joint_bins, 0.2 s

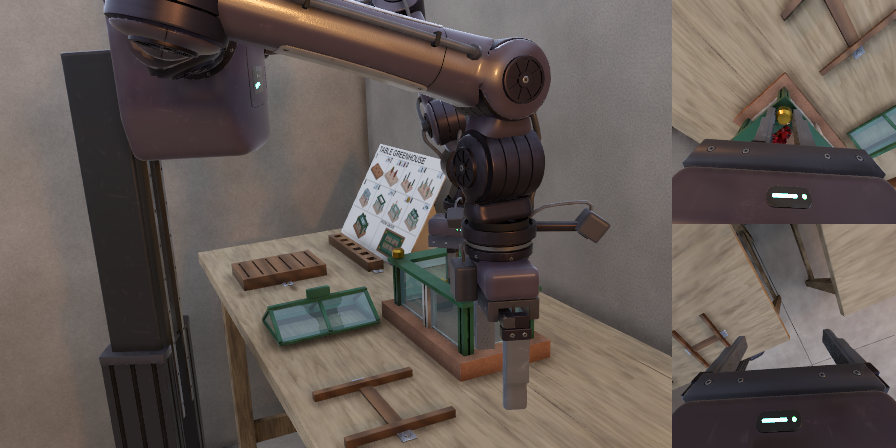R joints 109 76 -127 98 -71 2 109, 427 -440 1073, 1 0 -100, 4 -100 0, 110. L joints 96 -4 -129 81 -51 12 -116, 456 -31 996, 0 0 -100, -92 38 0, 24. Torso joints 930. Base. Camera 308 -1023 1391, -6 96 -27, 100 4 -7

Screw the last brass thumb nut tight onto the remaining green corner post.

128 128 128 128 128 128 128 255 132 124 123 128 133 133 49 79 127 128 128 128
